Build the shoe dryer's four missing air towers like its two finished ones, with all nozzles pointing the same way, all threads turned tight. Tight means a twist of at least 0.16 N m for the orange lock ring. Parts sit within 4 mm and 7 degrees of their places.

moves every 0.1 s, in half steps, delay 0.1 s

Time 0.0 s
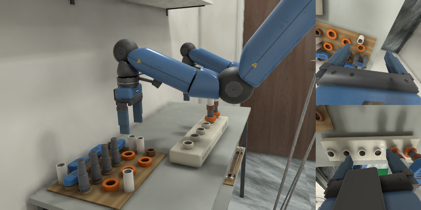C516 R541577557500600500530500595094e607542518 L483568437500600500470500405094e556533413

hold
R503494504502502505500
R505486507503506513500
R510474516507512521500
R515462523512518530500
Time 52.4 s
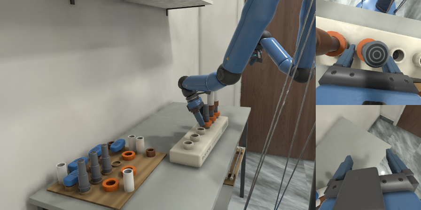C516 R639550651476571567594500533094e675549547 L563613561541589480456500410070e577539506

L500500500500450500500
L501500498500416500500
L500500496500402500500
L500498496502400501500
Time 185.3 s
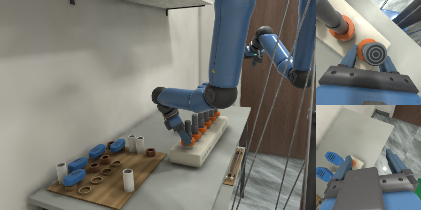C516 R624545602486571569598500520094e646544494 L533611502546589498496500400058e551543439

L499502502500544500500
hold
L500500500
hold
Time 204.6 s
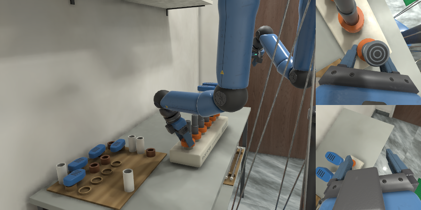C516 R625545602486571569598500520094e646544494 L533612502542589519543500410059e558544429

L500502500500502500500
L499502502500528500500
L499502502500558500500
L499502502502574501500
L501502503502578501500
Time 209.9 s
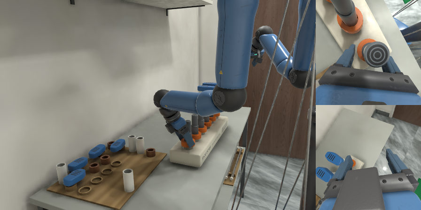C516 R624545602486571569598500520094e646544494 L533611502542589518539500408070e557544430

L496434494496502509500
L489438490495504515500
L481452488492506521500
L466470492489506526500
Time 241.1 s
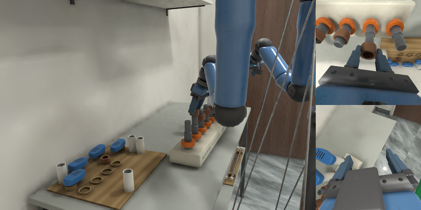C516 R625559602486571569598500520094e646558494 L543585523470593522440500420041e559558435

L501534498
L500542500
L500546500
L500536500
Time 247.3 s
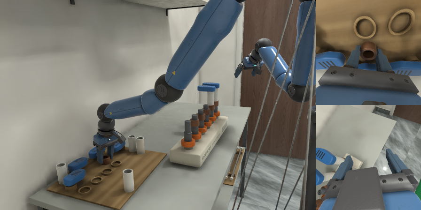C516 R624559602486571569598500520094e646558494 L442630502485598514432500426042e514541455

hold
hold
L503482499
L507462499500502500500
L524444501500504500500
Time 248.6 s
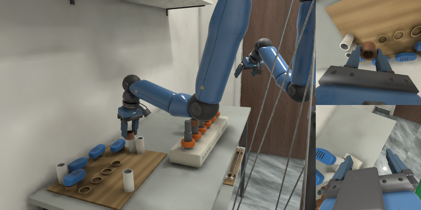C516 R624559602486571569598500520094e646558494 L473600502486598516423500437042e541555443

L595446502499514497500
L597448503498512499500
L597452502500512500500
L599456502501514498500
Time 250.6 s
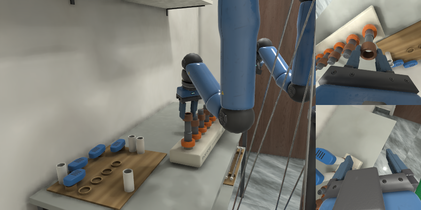C516 R625559602486571569598500520094e646558494 L534584503493598519408501461041e561558422

L500526500
L500534500
L501542498
L501546498
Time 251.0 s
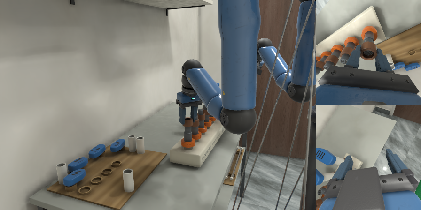C516 R625559602486571569598500520094e646558494 L534590503493598518408501461041e561558420

L500536500
L500522500
hold
hold
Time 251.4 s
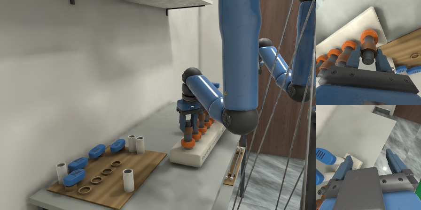C516 R624559602486571569598500520094e646558494 L534597503493598519408501461041e562557418

L500504500
hold
L500504500500500500512
hold
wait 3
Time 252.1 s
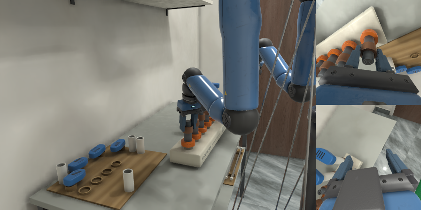C516 R625559602486571569598500520094e646558494 L534597503492598519408500461049e562557418

hold
hold
hold
L500482500
L499464502
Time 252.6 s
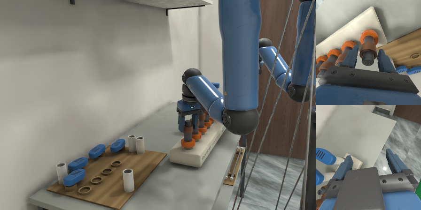C516 R624559602486571569598500520094e646558494 L534598503493598519408501461053e562557418

L496450509499498502500
L488446519
L476454535500498500500
L462472546500496500500
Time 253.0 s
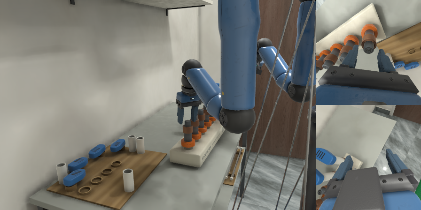C516 R625559602486571569598500520094e646558494 L533588505491598519408500460053e561558423

L441492551500492500500
L424508549500492500495
L413518540500492500500
L409526531500492500500
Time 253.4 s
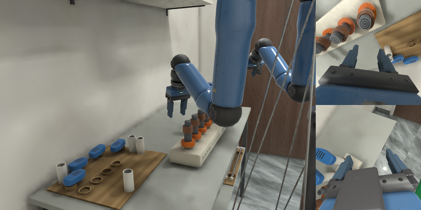C516 R625559602486571569598500520094e646558494 L520585516491598518410500456053e555557437

L409534526502494501500
L411538523502494501500
L411540523499492502500
L411540523501490503500
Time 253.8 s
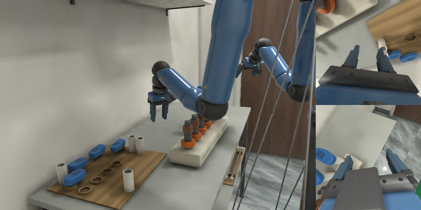C516 R624559602486571569598500520094e646558494 L501592522491598518413501451048e547555446

L412542523502490501500
L412542523502490501500
L420538521501492503500
L434532516499494502500
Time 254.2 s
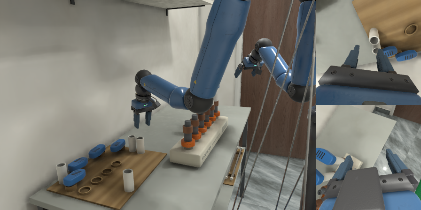C516 R625559602486571569598500520094e646558494 L483600527490598517416501446048e537551455

L454524513
L470516507502498501500
L487508503
hold
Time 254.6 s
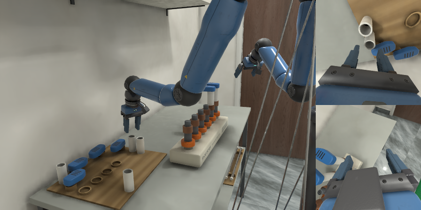C516 R624559602486571569598500520094e646558494 L470607530489598517418500443048e530547461

L500500500
hold
L500502500
L500512500
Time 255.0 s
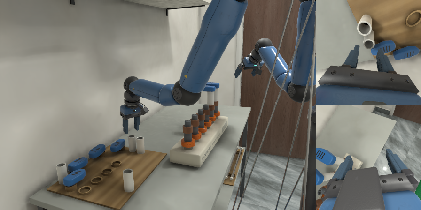C516 R625559602486571569598500520094e646558494 L469607531488598517418500442048e529547461

L501526498
L501538498
L500546500
L500542500
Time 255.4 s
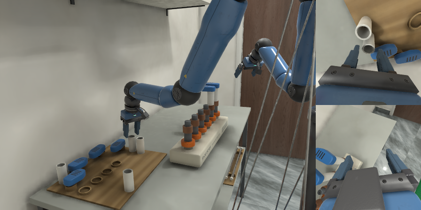C516 R624559602486571569598500520094e646558494 L469614530488598517418500442048e529546461

L502532501
L502518501
L500506500499500502500
hold
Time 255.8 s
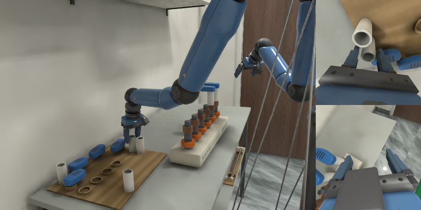C516 R624559602486571569598500520094e646558494 L469620531488598517418500442048e528546462

hold
L500498500500500500478
hold
hold
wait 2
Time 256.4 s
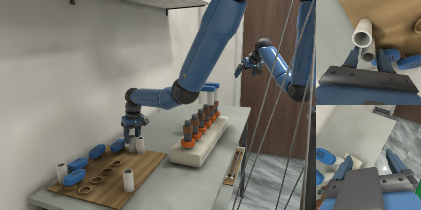C516 R624559602486571569598500520094e646558494 L469620531488598517418500442048e528546462

hold
hold
hold
L501482503
L503462508
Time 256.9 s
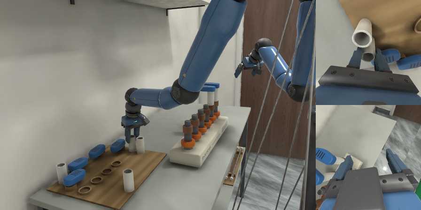C516 R624559602486571569598500520094e646558494 L469620531488598517418500442035e528546462

L508446524
L520436541502502501500
L539432548
L559434547502504501500
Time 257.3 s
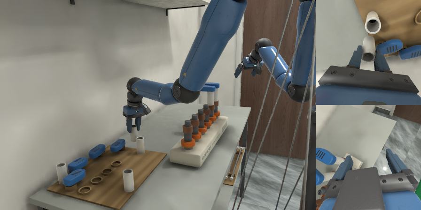C516 R624559602486571569598500520094e646558494 L471609536487598517418500443035e529545464

L577438538
L586444529500502500500
L591450523499502497500
L592454521499504497500
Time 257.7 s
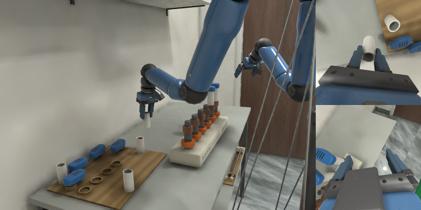C516 R624559602486571569598500520094e646558494 L487595544487597518417499444035e536547466

L592456521
L591456523
L592454526498502499500
L592454526500504500500
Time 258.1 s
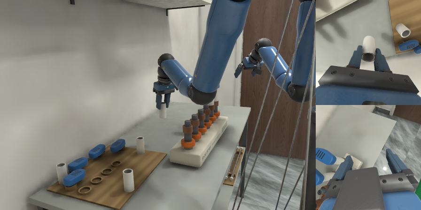C516 R624559602486571569598500520094e646558494 L508585549488598518416500446035e543548466

L593454524500504500500
L591454523
L592456521499502497500
L595460520499504497500
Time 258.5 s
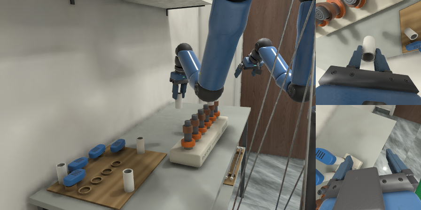C516 R625559602486571569598500520094e646558494 L531574555488598518415499448035e550547471

L598470522
L599484520498504499500
L591500519
L578512519
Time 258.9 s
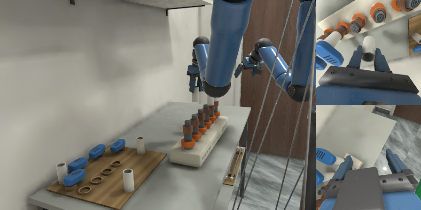C516 R624559602486571569598500520094e646558494 L550569559489598518413499450035e558544476

L555516514
L534514508503502499500
L516508504
hold
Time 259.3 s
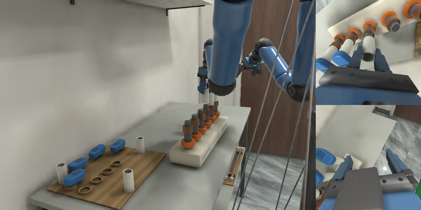C516 R625559602486571569598500520094e646558494 L563572562489598518413500451035e563543477

hold
hold
L501508498498500499500
L501516498
L498518499
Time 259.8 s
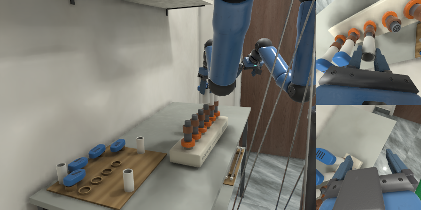C516 R624559602486571569598500520094e646558494 L563572562490598518413500451035e563544477

L498518499
L500520500
L500524500
L500522500
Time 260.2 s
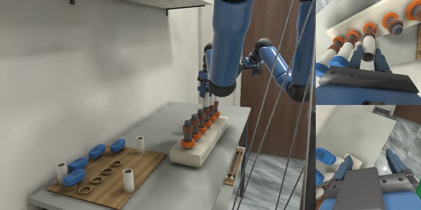C516 R624559602486571569598500520094e646558494 L563577562490598518413500451035e563544476

L500518500
hold
L501504498
hold
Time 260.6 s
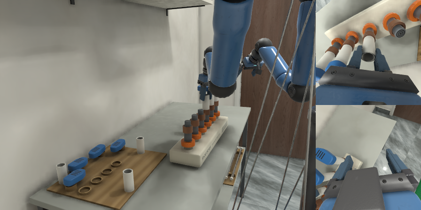C516 R625559602486571569598500520094e646558494 L563580562490598518413500451035e563545475

hold
L500504500500500500512
hold
hold
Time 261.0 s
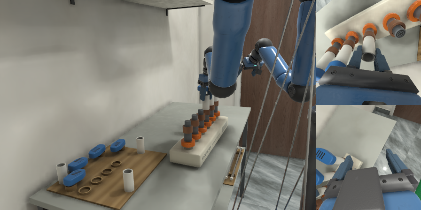C516 R625559602486571569598500520094e646558494 L563580562490598518413500451035e563545475

hold
hold
hold
hold
hold
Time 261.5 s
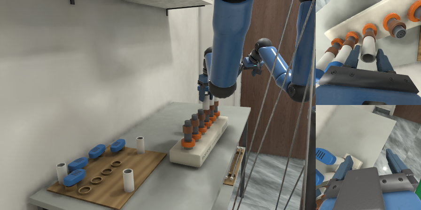C516 R624559602486571569598500520094e646558494 L563581562490598518413500451047e563545475

L500480500
L498458499
L496438500504504502500
L491426500505508503500
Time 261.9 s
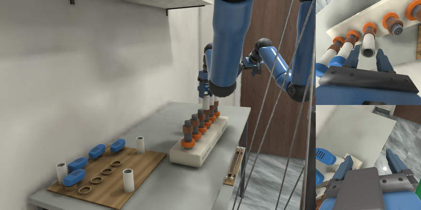C516 R624559602486571569598500520094e646558494 L563577562490598518413500451047e563544476

L479436494507508504500
L461456483507506504500
L437482469506502505500
L419500457504498504500
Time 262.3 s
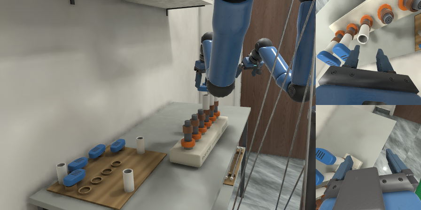C516 R625559602486571569598500520094e646558494 L557563559489596524410500456047e561544476

L410520453504496502500
L406532456504496502503
L405542457
L408546461502500501500
